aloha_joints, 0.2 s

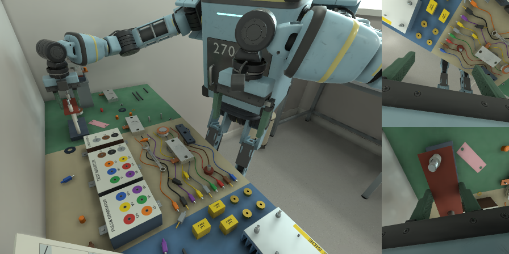R joints 65 47 -43 63 61 -96 116, 535 -476 133, 0 1 -100, -94 35 0, 49. L joints 95 44 -78 117 -90 99 -107, 393 180 268, 0 0 -100, 0 -100 0, 110. Torso joints 505. Base. Camera 791 340 529, -66 -50 -56, -63 78 4
[1.655, 0.764, -1.363, 2.044, -1.572, 1.727, -1.869, 1.00, 1.138, 0.814, -0.750, 1.107, 1.058, -1.671, 2.018, 0.44, 0.505, 0.000, 0.000, 0.000]

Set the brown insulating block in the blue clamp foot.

[1.652, 0.764, -1.365, 2.042, -1.573, 1.725, -1.870, 1.00, 1.107, 0.796, -0.785, 1.058, 1.059, -1.591, 2.003, 0.35, 0.506, 0.000, 0.000, 0.000]
